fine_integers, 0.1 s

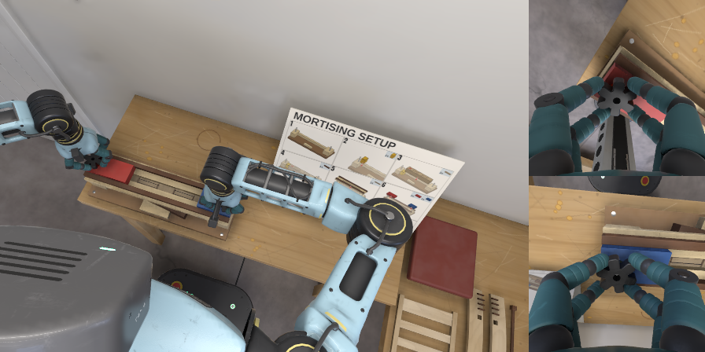R 353 -25 924, 0 0 -100, -9 100 0, 19, tips 19 -15 128, 19 20 130, -19 15 129, -19 -22 130. L 352 325 924, 0 0 -100, 58 -81 0, 24, tips 19 19 129, 19 -22 130, -19 -15 128, -19 21 130. Base. Camera 124 -131 1757, 37 4 -93, 30 -95 8
35340,-2496,92372,-1445,31366,41,1940,1868,-1533,12843,1857,2027,13024,-1857,1502,12869,-1857,-2179,13042,35245,32457,92430,-29891,-9608,24,2405,1897,1870,12923,1857,-2155,13039,-1857,-1474,12839,-1857,2059,12987,0,0,0

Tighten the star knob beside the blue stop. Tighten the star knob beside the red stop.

35324,-2603,92451,4973,31006,16,463,1860,-911,12592,1857,-77,12123,-1857,323,12387,-1857,85,12159,35263,32445,92556,-31403,-313,31,905,1811,977,12644,1857,-59,12239,-1857,-193,12312,-1857,13,12203,-8,8,0
